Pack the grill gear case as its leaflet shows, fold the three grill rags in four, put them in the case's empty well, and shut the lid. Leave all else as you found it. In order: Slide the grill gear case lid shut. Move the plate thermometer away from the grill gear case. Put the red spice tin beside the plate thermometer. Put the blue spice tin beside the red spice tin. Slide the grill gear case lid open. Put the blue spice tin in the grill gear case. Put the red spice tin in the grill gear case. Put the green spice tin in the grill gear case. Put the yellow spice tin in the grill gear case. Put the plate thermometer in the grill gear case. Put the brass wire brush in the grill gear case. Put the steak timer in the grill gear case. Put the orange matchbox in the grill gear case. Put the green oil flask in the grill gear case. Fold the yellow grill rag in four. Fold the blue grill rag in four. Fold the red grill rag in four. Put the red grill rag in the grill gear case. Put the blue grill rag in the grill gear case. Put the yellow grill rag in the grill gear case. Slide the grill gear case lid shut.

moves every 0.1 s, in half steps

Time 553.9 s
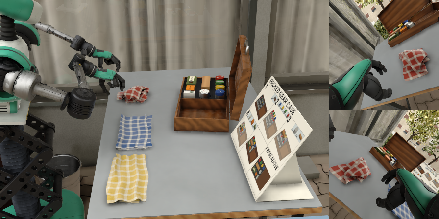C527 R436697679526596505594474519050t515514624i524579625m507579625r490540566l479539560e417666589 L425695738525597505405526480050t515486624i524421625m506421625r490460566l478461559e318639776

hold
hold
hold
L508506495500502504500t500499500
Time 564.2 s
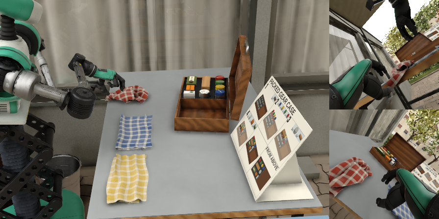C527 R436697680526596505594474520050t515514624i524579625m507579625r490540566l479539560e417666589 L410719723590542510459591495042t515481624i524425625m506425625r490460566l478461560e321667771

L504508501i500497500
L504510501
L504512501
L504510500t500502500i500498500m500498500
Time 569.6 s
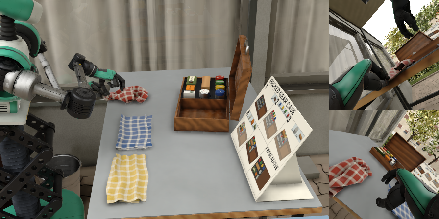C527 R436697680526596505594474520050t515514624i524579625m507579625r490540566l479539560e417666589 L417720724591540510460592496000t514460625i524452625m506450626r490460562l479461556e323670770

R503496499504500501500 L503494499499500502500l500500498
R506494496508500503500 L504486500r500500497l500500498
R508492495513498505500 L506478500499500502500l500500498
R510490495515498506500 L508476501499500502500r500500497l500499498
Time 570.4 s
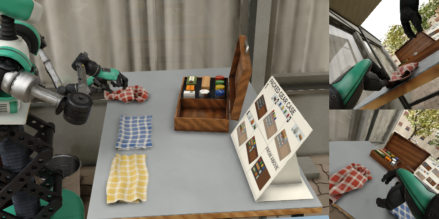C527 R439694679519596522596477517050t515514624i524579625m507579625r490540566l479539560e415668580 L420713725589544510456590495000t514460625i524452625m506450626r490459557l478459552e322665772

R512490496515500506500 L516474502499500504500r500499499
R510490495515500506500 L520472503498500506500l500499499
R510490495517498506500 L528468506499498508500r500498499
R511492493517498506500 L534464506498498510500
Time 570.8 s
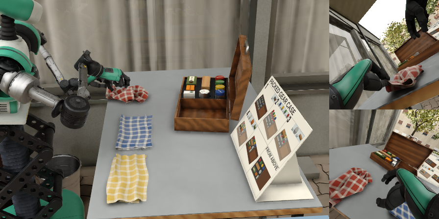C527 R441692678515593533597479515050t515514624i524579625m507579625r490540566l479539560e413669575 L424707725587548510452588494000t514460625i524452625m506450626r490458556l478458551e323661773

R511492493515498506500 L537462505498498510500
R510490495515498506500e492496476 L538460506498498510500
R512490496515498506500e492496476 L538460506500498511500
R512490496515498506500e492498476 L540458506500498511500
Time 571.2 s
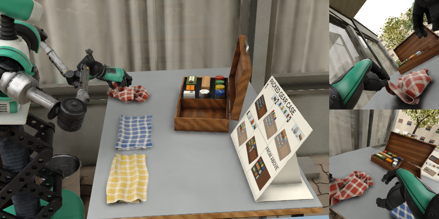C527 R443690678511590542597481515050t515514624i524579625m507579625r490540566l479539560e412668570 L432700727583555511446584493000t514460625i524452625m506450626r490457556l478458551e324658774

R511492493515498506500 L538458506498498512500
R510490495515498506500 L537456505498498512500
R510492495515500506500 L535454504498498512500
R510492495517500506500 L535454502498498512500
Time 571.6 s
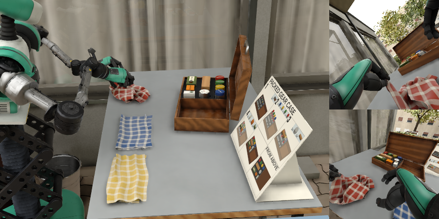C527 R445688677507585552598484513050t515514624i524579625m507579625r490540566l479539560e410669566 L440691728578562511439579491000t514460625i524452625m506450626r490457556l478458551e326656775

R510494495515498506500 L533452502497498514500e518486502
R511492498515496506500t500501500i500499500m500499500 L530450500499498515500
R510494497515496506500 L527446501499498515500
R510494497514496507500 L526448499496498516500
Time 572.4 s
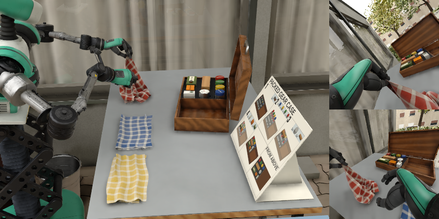C527 R449685677497573569598489516047t515516624i524578625m507578625r490540566l479539560e405670559 L451670728561578511423562486000t513460625i524452625m506450626r490457556l478458551e336653775

R508496501514494507500t500504500i500498500m500499500r500500499l500500499 L524446498496498516500
R508494501514496507500t500501500i500499500r499500500l500501500 L520446499497498514500
R508494501514496507500t500503500i500498500m500499500r500500499 L516444497497498514500
R506494500515494506500t501500500i500499500r500500501 L513444499498500512500e539484493
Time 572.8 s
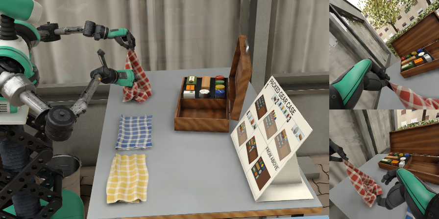C527 R450684678491565575598493519043t515518624i524576625m507577625r490540566l479540560e404670557 L455659727553584510417554483000t513460625i524452625m506449626r490457556l478458551e345652773

R507496498513494505500t501500500 L511444498498500512500e540482491
R507496498513496505500t500500501m500499500l500499500 L510444497498500512500e538484490
R508494501514496507500t499500500 L506442496498500510500e536482490
R508496501514494507500t500501500i500499500r500500499 L503444497498500510500
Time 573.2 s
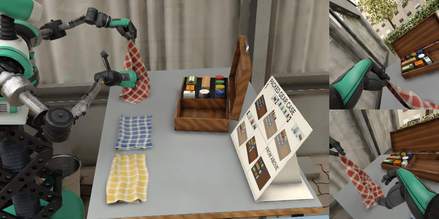C527 R452683678485557581598495521043t515518625i524576625m506576625r490540567l479539560e403671556 L456648727546588509413547483000t513460625i524452625m506449626r490457556l478458551e352649772

R508496501515494506500m500499500 L501444496498500510500
R508496501515496506500t500501500i500499500 L503444497499500508500
R506496502514496507500t500504500i500499500 L501444496499500508500
R506496500514494507500t500501500 L501444496498500510500
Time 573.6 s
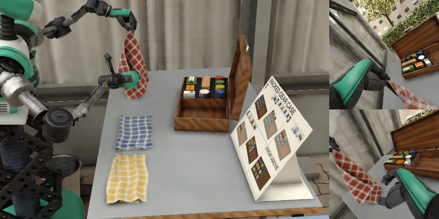C527 R453682678480547586597497524039t515520625i524574625m506575625r490540566l479539560e402671555 L456637726540591508410541482000t513460625i524452625m506449626r490457556l478458551e359645769

R506496500513494505500t500503499i500498500m500499500 L501442496497500509500
R508496501513496505500t500499500i500499500e503488497 L501444496497500508500
R508496501514496507500m500498500e505488498 L501446498499500508500
R508496501514494507500t500499500i500499500m500499500 L501450498499500508500
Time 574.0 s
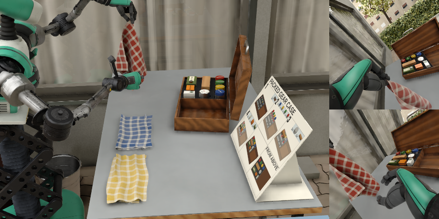C527 R454681679475537589596499528038t515520624i524573625m506574625r490540566l479539560e403669555 L456626725534594507408535482000t513460625i524452625m506449626r490457556l478458551e366640766

R506496500514494507500t500503500 L501458496499500508500
R508494501515496506500t500501500 L501464496
R506496500513496505500t500503500i500499500m500499500 L501472498499498504500
R506498502509496503500t500499500 L498480499
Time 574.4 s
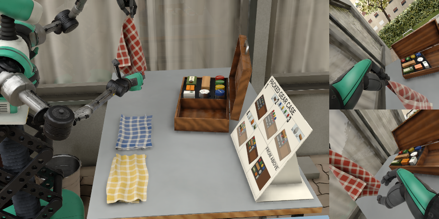C527 R456680679470528591595500531035t515522624i524572625m506573625r490540566l479539560e404668555 L457619725531595506407531481000t513460625i524452625m506449626r490457556l478458551e370635763

R504496501506498502500 L497488501499500502500
hold
Ri500501500 L500498500
R498500499
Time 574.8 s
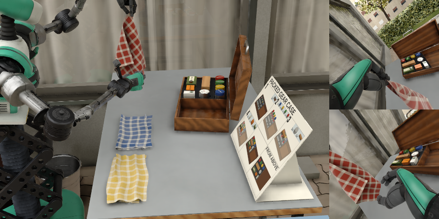C527 R456680679470526592595500532036t515521624i524572625m506573625r490540566l479539560e404669556 L456618725530595506407531481000t513460625i524452625m506449626r490457556l478458551e371635762

hold
hold
hold
hold
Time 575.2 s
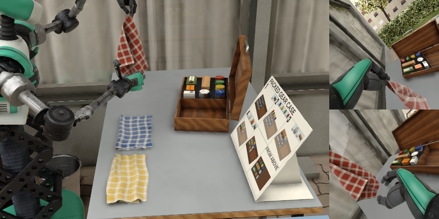C527 R456680679470526592595500532036t515521624i524573625m506573625r490540566l479539560e403669555 L457618725530595506407531481000t513460625i524452625m506449626r490457556l478458551e371635762

R498498499
hold
hold
R500500500
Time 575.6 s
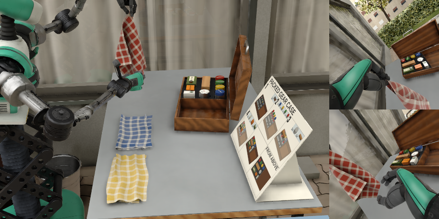C527 R456679679470526592595500532036t515521624i524573625m506573625r490540566l479539560e403669555 L457618725530595506407531481000t513460625i524452625m506449626r490457556l478458551e371635762

hold
hold
hold
hold
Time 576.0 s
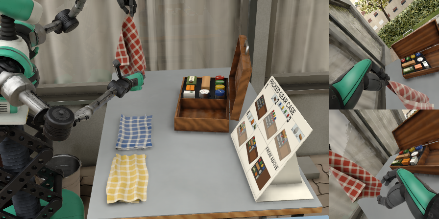C527 R456680679470526592595500532036t515521624i524573625m506573625r490540566l479539560e403669555 L457618725530595506407531481000t513460625i524452625m506449626r490457556l478458551e371635762

hold
hold
hold
hold
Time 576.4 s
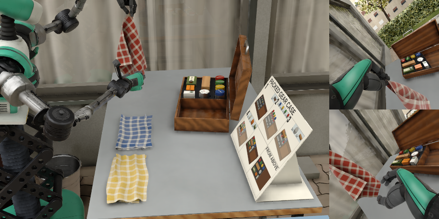C527 R456680679470526592595500532036t515521624i524573625m506573625r490540566l479539560e403669555 L457618725530595506407531481000t513460625i524452625m506449626r490457556l478458551e371635762

hold
hold
hold
hold
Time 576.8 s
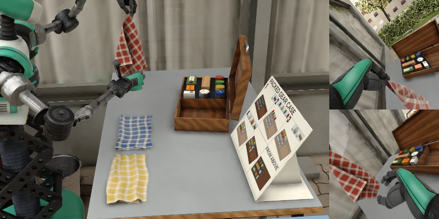C527 R456680679470526592595500532036t515521624i524573625m506573625r490540566l479539560e403669555 L457618725530595506407531481000t513460625i524452625m506449626r490457556l478458551e371635762

hold
hold
hold
hold
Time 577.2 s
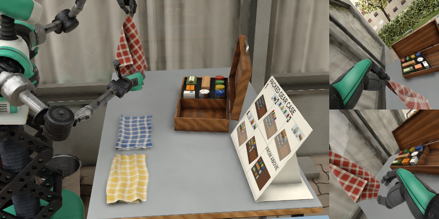C527 R456680679470526592595500532036t515521624i524573625m506573625r490540566l479539560e403669555 L457618725530595506407531481000t513460625i524452625m506449626r490457556l478458551e371635762

hold
hold
hold
hold
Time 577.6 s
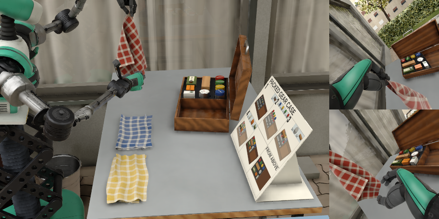C527 R456680679470526592595500532036t515521624i524573625m506573625r490540566l479539560e403669555 L457618725530595506407531481000t513460625i524452625m506449626r490457556l478458551e371635762

hold
hold
hold
hold
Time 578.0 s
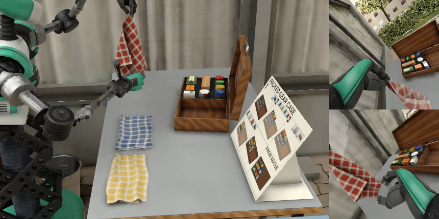C527 R456680679470526592595500532036t515521624i524573625m506573625r490540566l479539560e403669555 L457618725530595506407531481000t513460625i524452625m506449626r490457556l478458551e371635762

hold
hold
hold
hold
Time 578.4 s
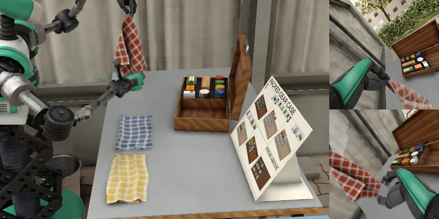C527 R456680679470526592595500532036t515521624i524573625m506573625r490540566l479539560e403669555 L457618725530595506407531481000t513460625i524452625m506449626r490457556l478458551e371635762

hold
hold
hold
hold
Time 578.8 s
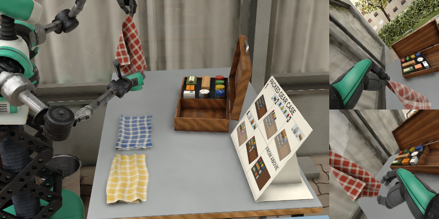C527 R456680679470526592595500532036t515521624i524573625m506573625r490540566l479539560e403669555 L457618725530595506407531481000t513460625i524452625m506449626r490457556l478458551e371635762

hold
hold
hold
hold
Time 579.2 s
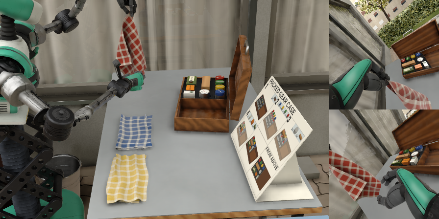C527 R456680679470526592595500532036t515521624i524573625m506573625r490540566l479539560e403669555 L457618725530595506407531481000t513460625i524452625m506449626r490457556l478458551e371635762

hold
hold
hold
hold
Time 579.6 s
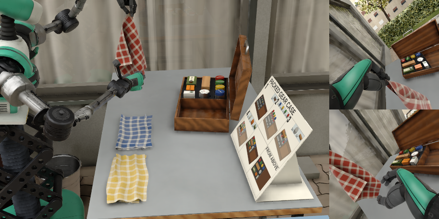C527 R456680679470526592595500532036t515521624i524573625m506573625r490540566l479539560e403669555 L457618725530595506407531481000t513460625i524452625m506449626r490457556l478458551e371635762

hold
hold
hold
hold
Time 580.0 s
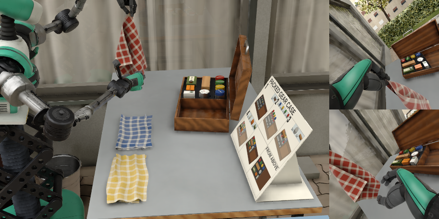C527 R456680679470526592595500532036t515521624i524573625m506573625r490540566l479539560e403669555 L457618725530595506407531481000t513460625i524452625m506449626r490457556l478458551e371635762

hold
hold
hold
hold
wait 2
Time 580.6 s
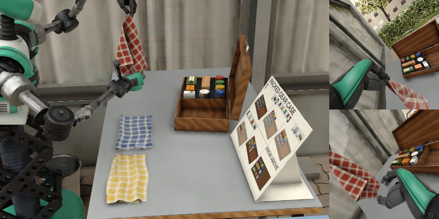C527 R456680679470526592595500532036t515521624i524573625m506573625r490540566l479539560e403669555 L457618725530595506407531481000t513460625i524452625m506449626r490457556l478458551e371635762

R499498504 L500500500500504500500
R498498510502498501500 L500500500500510500500
R497496514504498501500 L499500502500518500500
R496496516503496503500 L499498502500522500500
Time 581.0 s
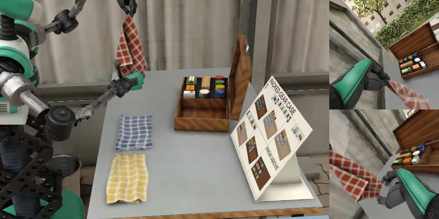C527 R455679681468524592595500533036t515521624i524573625m506573625r490540566l479539560e404670557 L457618725531595503405531490000t513460625i524452625m506449626r490457556l478458551e370635763

R497494520506496502500 L499498502500524500500
R496492522506496502500 L499498502500524500500e486502510
R495492526506496502500 L499500502500524500500
R497492526506494502500 L497498501498524499500
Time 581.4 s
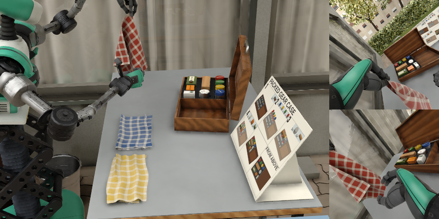C527 R454677686465521591593500536036t515521624i524573625m506572625r490540566l479539560e405672561 L457618725531595498405531506000t513459625i524452625m506449626r490457556l478458551e368636764

R496494528507494505500 L499500502498524499500
R498492529507494505500 L499500502500524500500
R496492528506494502500 L500500500500524500500
R496492528506494502500 L500498500498526499500
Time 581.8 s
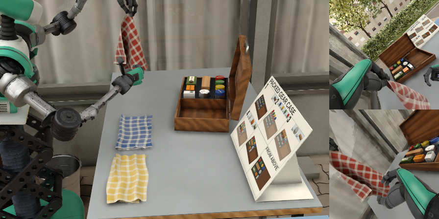C527 R454676692460516590592501540036t515521624i524573625m506572625r490540566l479539560e406676567 L457618725530595493407531522000t512459625i524452625m506449626r490457556l478458551e367638765

R496492528508496503500e506510525 L500498500498526499500
R496492528508496503500 L499500502499524502500
R496494528506494502500 L499500502500524500500
R496492528506494502500 L500500500500524500500
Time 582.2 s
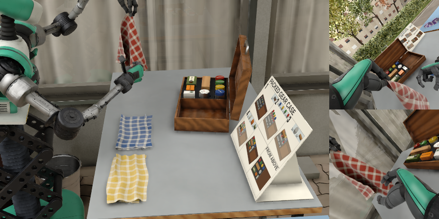C527 R453674698456511589590500544036t515521624i524573625m506572625r490540566l479539560e407679573 L456618725528595487413531538000t512459625i524452625m506449626r490457556l478458551e368639765

R496492528506494502500 L500500500500524500500
R495492526506496502500 L500498500500524500500
R496494522505496504500 L500498500500524500500
R497494520505496504500 L500498500500524500500
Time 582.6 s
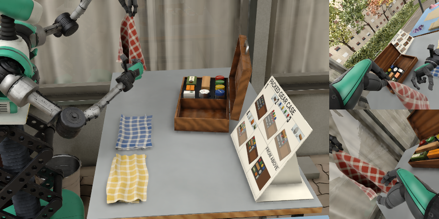C527 R452673703453506588588501547036t515521624i524573625m506572625r490540566l479539560e407682579 L457618725525595483421531552000t512459625i524452625m506449626r490457556l478458551e370639763

R498496516504496501500 L500498500500524500500
R499496515504498501500 L500500500500522500500
R498496510 L499500502500518500500
R497496508502498501500 L500498500500512500500
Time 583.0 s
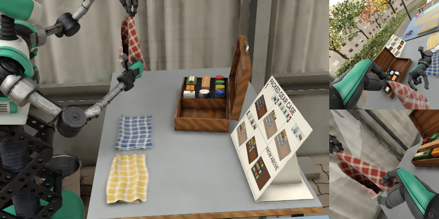C527 R451672706452504587587500548036t515521624i524573625m506572625r490540566l479539560e407683583 L457618725523595480429531563000t512459625i524453625m506449626r490457556l478458551e372639761

R499498504 L500498500
hold
hold
hold
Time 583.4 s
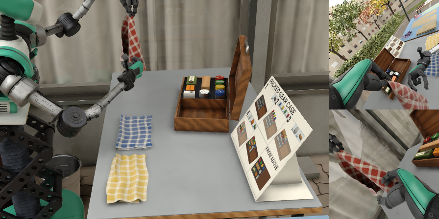C527 R451672706451504587587500549036t515521624i524573625m506572625r490540566l479539560e407683583 L457618725523595479430531564000t512459625i524453625m506449626r490457556l478458551e373639761

hold
hold
hold
hold
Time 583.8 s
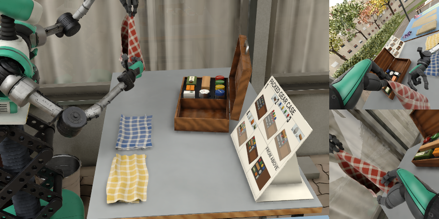C527 R451672706451504587587500549036t515521624i524573625m506572625r490540566l479539560e407683583 L457618725523595479430531564000t512459625i524453625m506449626r490457556l478458551e373639761

hold
hold
hold
hold
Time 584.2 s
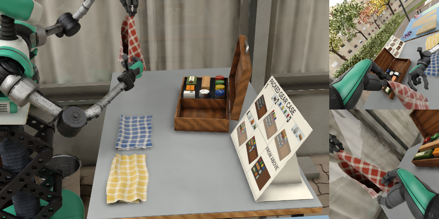C527 R451672706451504587587500549036t515521624i524573625m506572625r490540566l479539560e407683583 L457618725523595479430531564000t512459625i524453625m506449626r490457556l478458551e373639761

hold
hold
hold
hold
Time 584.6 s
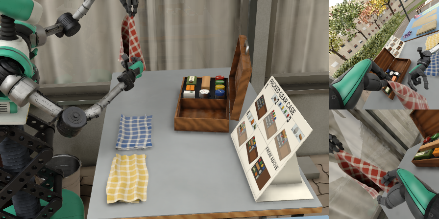C527 R451672706451504587587500549036t515521624i524573625m506572625r490540566l479539560e407683583 L457618725523595479430531564000t512459625i524453625m506449626r490457556l478458551e373639761

hold
hold
hold
hold
hold
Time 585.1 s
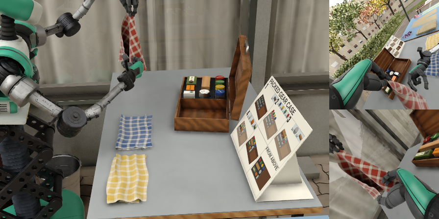C527 R451672706451504587587500549036t515521624i524573625m506572625r490540566l479539560e407683583 L457618725523595479430531564000t512459625i524453625m506449626r490457556l478458551e373639761

hold
hold
hold
hold
